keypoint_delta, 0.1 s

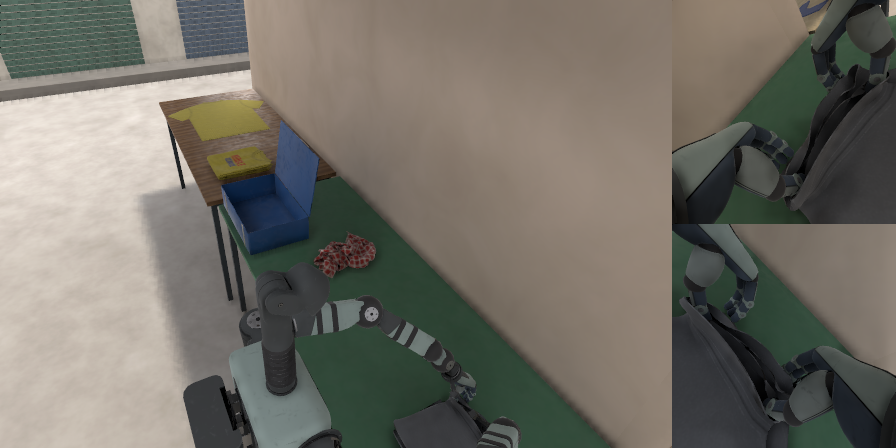R 482 1273 673, -24 97 10, 76 12 64, 24, tips 12 19 104, 17 56 105, 3 56 105, -10 56 102. L 426 1274 789, -4 98 -19, -95 -9 -29, 25, tips 14 -18 105, 18 -56 105, 3 -56 105, -10 -56 102. Base. Camera 1330, 1 59 80, 100 -2 0

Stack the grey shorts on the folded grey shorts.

R503500500497501498510501508t500494500i500504500m500504500r500505500 L502500501498502500510501503t499505499i500496500m500496500r500496500 B500500500
